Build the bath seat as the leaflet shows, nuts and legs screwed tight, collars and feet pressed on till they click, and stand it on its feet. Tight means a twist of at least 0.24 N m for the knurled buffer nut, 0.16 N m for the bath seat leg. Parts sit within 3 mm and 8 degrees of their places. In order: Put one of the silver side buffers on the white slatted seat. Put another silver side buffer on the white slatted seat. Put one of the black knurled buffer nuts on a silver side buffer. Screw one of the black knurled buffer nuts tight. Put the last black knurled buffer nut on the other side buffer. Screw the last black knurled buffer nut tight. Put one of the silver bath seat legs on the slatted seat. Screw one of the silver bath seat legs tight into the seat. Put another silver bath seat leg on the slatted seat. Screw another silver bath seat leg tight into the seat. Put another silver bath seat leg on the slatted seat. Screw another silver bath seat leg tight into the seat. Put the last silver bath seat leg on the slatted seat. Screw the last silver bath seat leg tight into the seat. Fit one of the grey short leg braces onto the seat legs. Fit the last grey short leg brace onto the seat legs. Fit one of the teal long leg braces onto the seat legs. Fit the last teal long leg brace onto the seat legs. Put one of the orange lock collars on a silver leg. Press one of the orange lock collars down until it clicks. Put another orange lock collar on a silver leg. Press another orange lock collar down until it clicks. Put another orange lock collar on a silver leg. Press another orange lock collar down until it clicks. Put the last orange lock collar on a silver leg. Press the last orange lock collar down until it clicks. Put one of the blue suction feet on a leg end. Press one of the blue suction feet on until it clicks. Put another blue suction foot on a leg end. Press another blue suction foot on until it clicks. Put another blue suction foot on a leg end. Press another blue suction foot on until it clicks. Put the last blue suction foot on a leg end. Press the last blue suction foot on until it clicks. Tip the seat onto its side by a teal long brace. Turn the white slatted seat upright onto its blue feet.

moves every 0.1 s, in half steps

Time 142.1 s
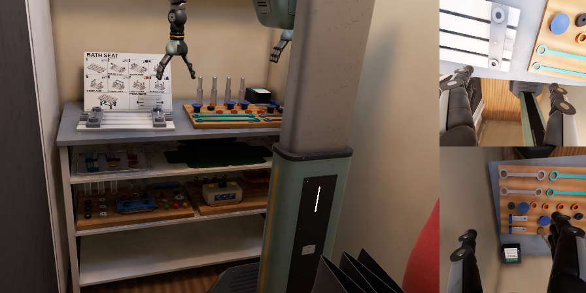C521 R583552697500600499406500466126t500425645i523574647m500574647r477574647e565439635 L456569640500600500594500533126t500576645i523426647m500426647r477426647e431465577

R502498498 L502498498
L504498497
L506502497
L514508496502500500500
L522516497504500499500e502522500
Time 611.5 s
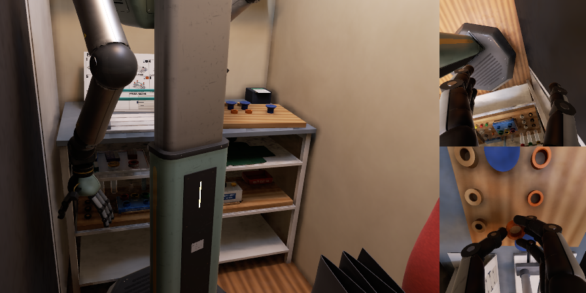C521 R489599692500600500534500406028t500482644i523511644m500527648r477512644e531480652 L403658497498600498400498505126t500576645i523426647m500426647r477426647e442533451

hold
hold
hold
hold
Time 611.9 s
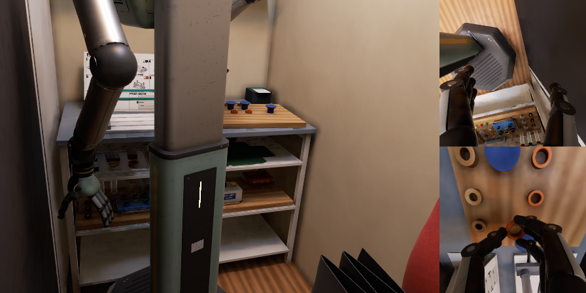C521 R489599692500600500534500406028t500482644i523511644m500527647r477512644e531480652 L402658497498600498400498505126t500576645i523426647m500426647r477426647e442533451

R500494498
R497472496
R493448495
R482424489
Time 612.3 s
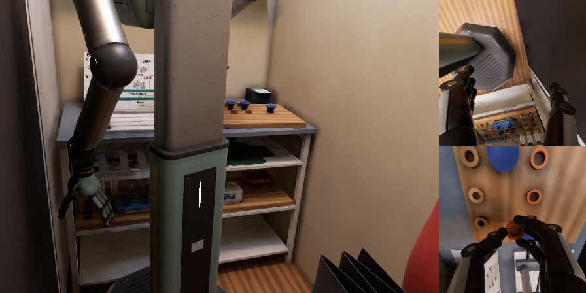C521 R489594692500600500534500406028t500482644i523511644m500527647r477512644e533477652 L403658497498600498400498505126t500576645i523426647m500426647r477426647e442533451

R465408483
R446412476
R427426471498500498500
R412446467
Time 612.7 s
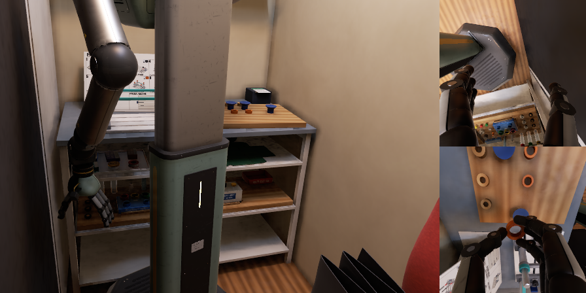C521 R478575687500600500534500406028t500482644i523511644m500527647r477512644e533472652 L403658497498600498400498505126t500576645i523426647m500426647r477426647e442533451

R401460463e441482525
R399476461498500498500
R399484461t500516494m500473490r500499500
R398490457
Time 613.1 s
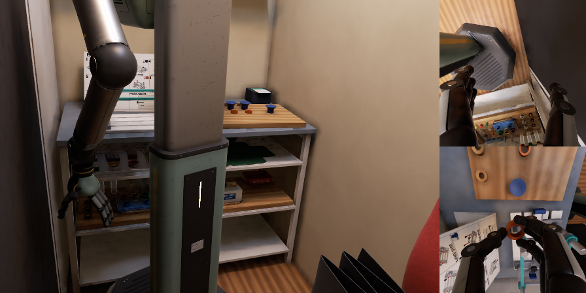C521 R456569679501600499534498406028t500482644i523511644m500527647r477512644e518470657 L402658497498600498400498505126t500576645i523426647m500426647r477426647e442533451

R400492457498500500500e411486516 Le500500500
R399494459e407480512
R395492462498500500500
R394492458e401494499
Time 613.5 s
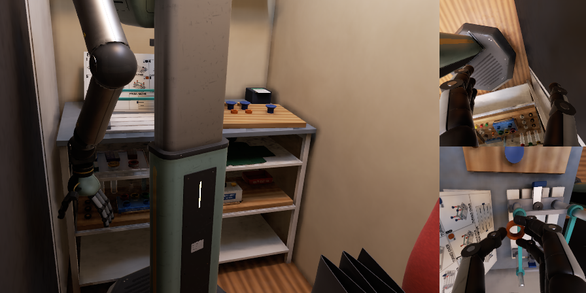C521 R433568670501600497534497406028t500481644i523510643m500527647r477512644e498467660 L403658497498600498400498505126t500576645i523426647m500426647r477426647e442533451

R399492459e399486491
R399490459500500500500e401488487
R401492459
R399492459498500500500
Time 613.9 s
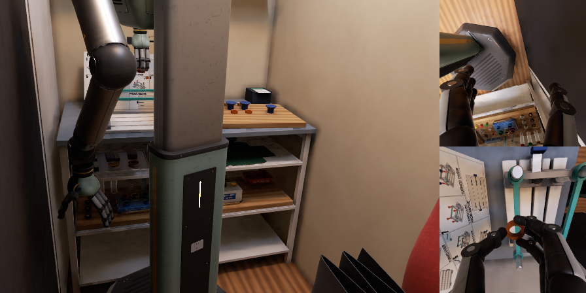C521 R411567661502600496534496406028t500481644i523510643m500527647r477512644e477466657 L402658497498600498400498505126t500576645i523426647m500426647r477426647e442533451

R399494459
R397494459
R401500461500500500500
R401506459
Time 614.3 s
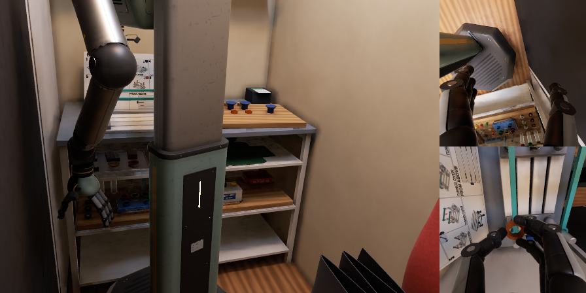C521 R388567652502600495534494406028t500481644i523510643m500527647r477512644e455468648 L402658497498600498400498505126t500576645i523426647m500426647r477426647e442533451

R411514463500500500500
R437522473
R465526485
R487518494
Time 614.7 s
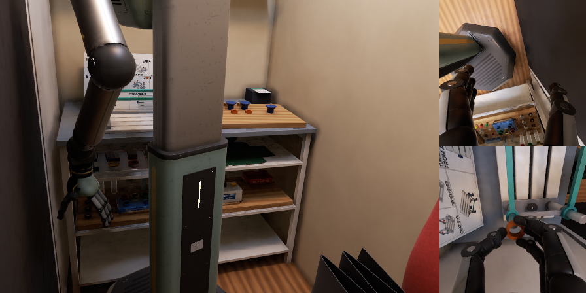C521 R373571646503600495534494406028t500481645i523510643m500527647r477512644e439473636 L402658497498600499400498505126t500576645i523426647m500426647r477426647e442533451

hold
hold
hold
hold
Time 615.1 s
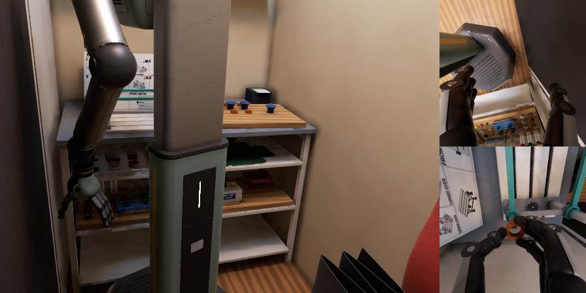C521 R373572646503600495534494406028t500481645i523510643m500527647r477512644e439474636 L402658497498600498400498505126t500576645i523426647m500426647r477426647e442533451

hold
R504500499
hold
hold
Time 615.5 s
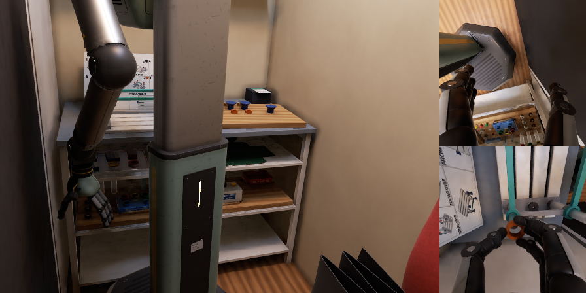C521 R373572646503600495534494406028t500481645i523510643m500527647r477512644e439474636 L402658497498600499400498505126t500576645i523426647m500426647r477426647e442533451

hold
R504500499498500500500t500515495r500500501
R502506502496500501500
R503508504494500501500
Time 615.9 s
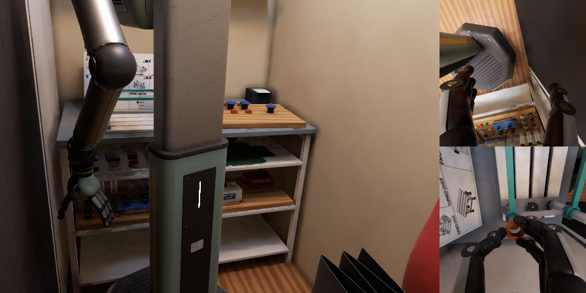C521 R373573647502600493534492406028t500481645i523510643m500527647r477511645e439474636 L402658497498600499400498505126t500576645i523426647m500426647r477426647e442533451

R504510501t500517494m500473490r500499500
R504510499
R504510499
R502508498
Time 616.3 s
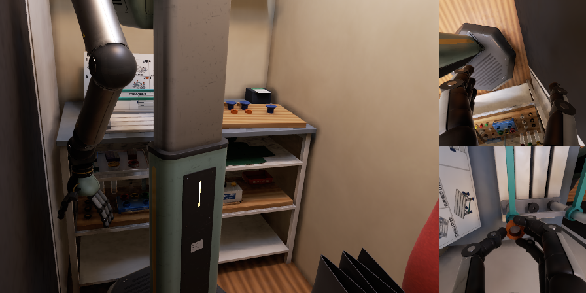C521 R373576647502600492534491406028t500481645i523510643m500526647r477511645e438476635 L402658497498600499400498505126t500576645i523426647m500426647r477426647e442533451

R502510498
R502510498
R502510498
R502508500
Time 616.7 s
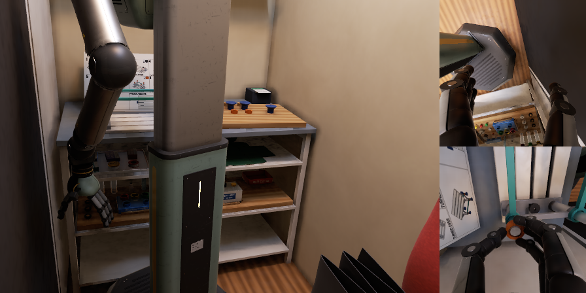C521 R373578647502600492534491406028t500481645i523510643m500526647r477511645e438478634 L402658497498600498400498505126t500576645i523426647m500426647r477426647e442533451

R504510499
R504510497
R502510498
R502508500
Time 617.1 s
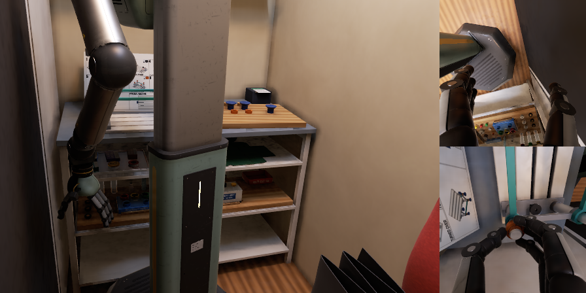C521 R373581647502600492534491406028t500481645i523510643m500526647r477511645e437480634 L402658497498600498400498505126t500576645i523426647m500426647r477426647e442533451

R502508500
R502510498
R504510497
R504510497
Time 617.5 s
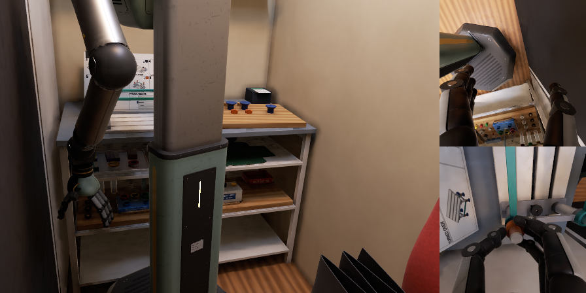C521 R373583647502600492534491406028t500481645i523510643m500526647r477511645e437481633 L402658497498600499400498505126t500576645i523426647m500426647r477426647e442533451

R502510500
R502510500
R502508498
R502506498
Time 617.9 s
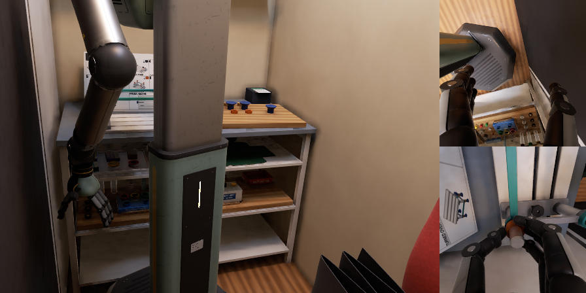C521 R373585647502600492534491406028t500481645i523510643m500527647r477511645e436483632 L402658497498600499400498505126t500576645i523426647m500426647r477426647e442533451

hold
hold
Rt500516494m500479493r500499499
R504500499500500498500t500507498m500488497
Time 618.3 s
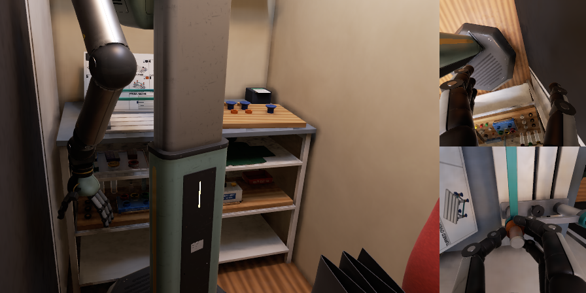C521 R373586647502600492534491406028t500481645i523510643m500527647r477511645e436483632 L402658497498600499400498505126t500576645i523426647m500426647r477426647e442533451

R504498499t500499500i500501500m500499500r500501500
Rm500501500
R502498498t500499500i500501500
R504496497t500499500i500502500m500501500r500502500
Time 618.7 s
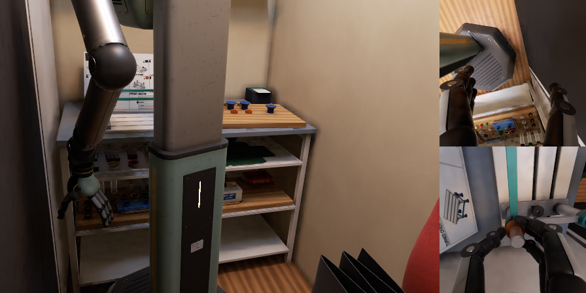C521 R373585647503600492534491406032t500479645i523511643m500529647r477512645e435483631 L402658497498600498400498505126t500576645i523426647m500426647r477426647e442533451

R505490495504500501500t500498500i500503500m500501500r500503500
R505484493509500505500t500493500i500509501m500505500r500509501
R505482491511500504500t500489499i500514502m500507499r500518501
R507482493509500503500t500488499i500515503m500507500
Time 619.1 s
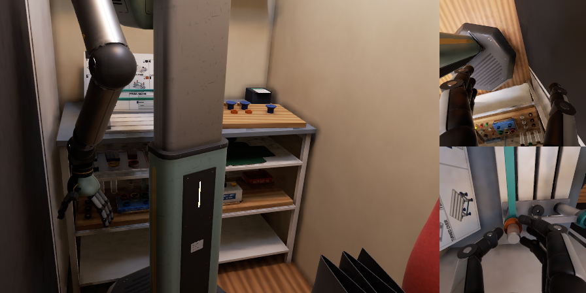C521 R373583645501600498534498406044t500472645i523520645m500533647r477523646e439480636 L402658497498600499400498505126t500576645i523426647m500426647r477426647e442533451

R505490495504500501500t500493499i500511502m500504499r500511501
R502496498t500498500i500507502m500501500
Rm500498499
R502498500i500502500m500497500
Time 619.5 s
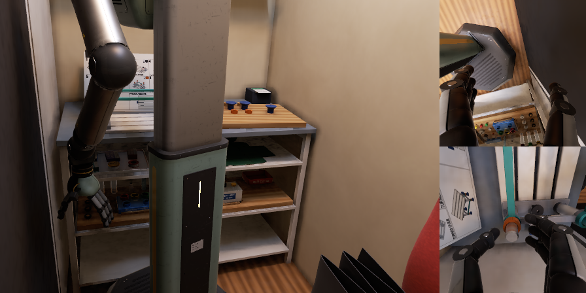C521 R374582645500600499534499406050t500468645i523529647m500535646r477530647e440479637 L402658497498600498400498505126t500576645i523426647m500426647r477426647e442533451

Ri500501500m500497500
Rm500497500
Rm500497500
R504498499m500497500
hold
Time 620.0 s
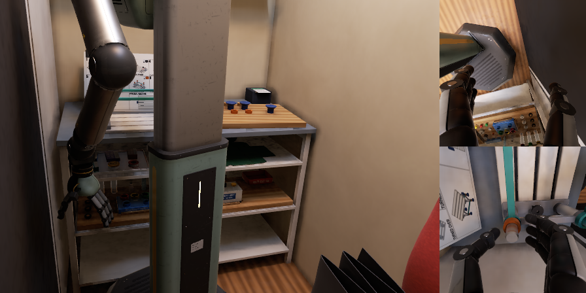C521 R374582645500600499534499406045t500468645i523530647m500531647r477530647e440479637 L402658497498600499400498505126t500576645i523426647m500426647r477426647e442533451

R502498500
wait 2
Rt500504500i500496500m500497500r500497500
Rt500507500i500493500m500493500r500493500
Rt500510500i500490500m500490500r500490500
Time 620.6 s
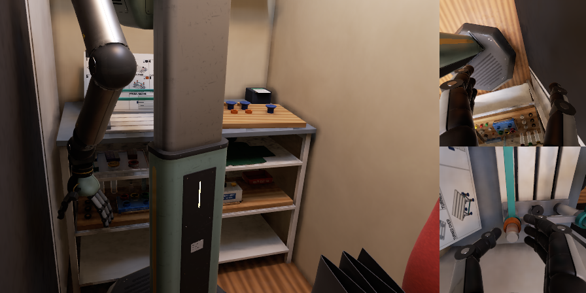C521 R374582645500600499534499406037t500472645i523526647m500527647r477526647e440479637 L402658497498600499400498505126t500576645i523426647m500426647r477426647e442533451

Rt500511500i500489500m500488500r500489500
Rt500503500i500498500m500499500r500499500
Rt500501500i500499500m500499500r500499500
Rt500502500i500498500m500498500r500498500
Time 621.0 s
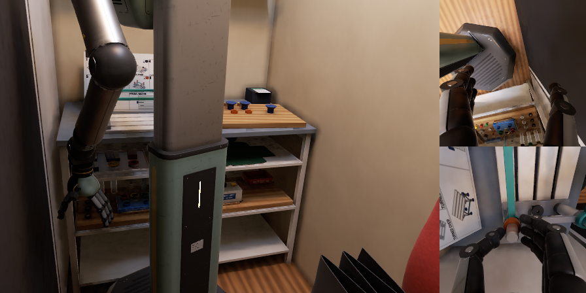C521 R374582645500600499534499406026t500478645i523520647m500521647r477521647e440479637 L402658497498600499400498505126t500576645i523426647m500426647r477426647e442533451

Ri500498500m500498500r500499500
Rt500505498i500497499m500497499r500497499
Rt500502500i500498500m500498500r500498500
Rm500499500r500499500
Rt500505499i500498500m500498500r500498500
Rt500506498i500498499
Rt500503499r500499500
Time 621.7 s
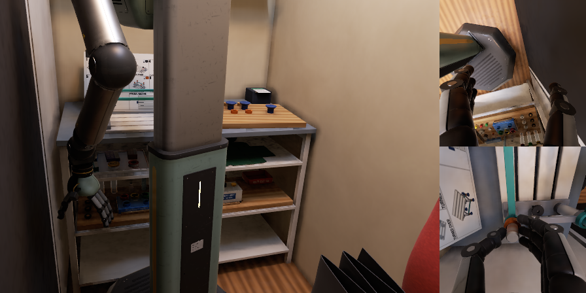C521 R374582645500600499534499406019t500481645i523516646m500518647r477517646e440479637 L402658497498600498400498505126t500576645i523426647m500426647r477426647e442533451

R502500498t500504499m500498500r500499500
R504504497i500499500
R504508497
R504512497t500504499i500499500m500497499r500499500
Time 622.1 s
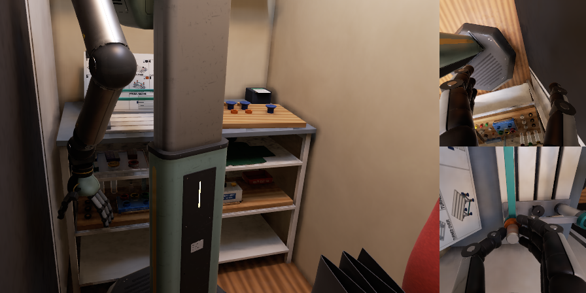C521 R374583645500600499534499406018t500481645i523515646m500518647r477517646e440480637 L402658497498600499400498505126t500576645i523426647m500426647r477426647e442533451

R504514497t500505499i500499500
R504518497t500506498i500499500r500498499
R504520497t500507498i500498499m500496499r500498499
R504524497r500498499
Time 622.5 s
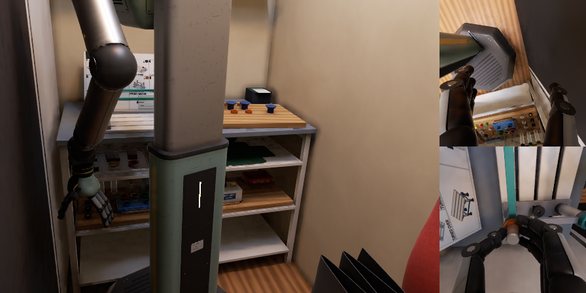C521 R374583646500600499534499406019t500482644i523513645m500519645r477515646e440480636 L402658497498600499400498505126t500576645i523426647m500426647r477426647e442533451

R504530497t500507498m500495500
R503532495i500499500
R503536495
R498502502500500500500
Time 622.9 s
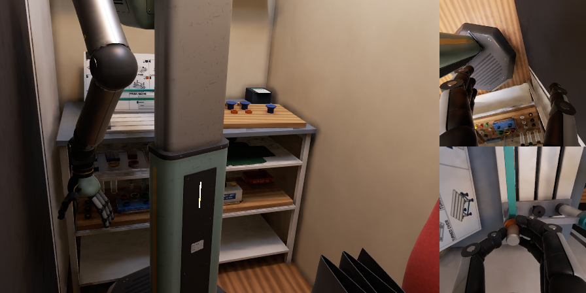C521 R374583646500600499534499406019t500482644i523512645m500519645r477514645e439481635 L403658497498600499400498505126t500576645i523426647m500426647r477426647e442533451

hold
hold
Rt500506498m500494499r500499500
Rm500493499
